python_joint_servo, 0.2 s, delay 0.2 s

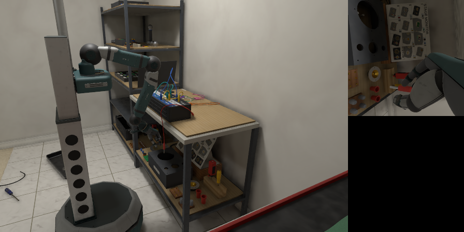R joints 7 95 111 -70 -48, 410 -58 626, 21 -48 -85, 87 49 -5, 12, tips 15 28 124, 15 66 126, 6 43 74. Torso joints 736. Base. Camera -73 -1338 1339, 40 85 -35, 91 -42 0
arm.servo_j([0.122, 1.655, 1.934, -1.223, -0.834])
arm.gripper.move(0.012)
arm.move_thumb(0.015, 0.028, 0.124)
arm.move_index(0.015, 0.066, 0.126)
arm.move_middle(0.006, 0.043, 0.074)
torso.move(0.736)
base.move(0.000, 0.000, 0.000)

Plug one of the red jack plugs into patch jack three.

arm.servo_j([0.139, 1.654, 1.878, -1.180, -0.848])
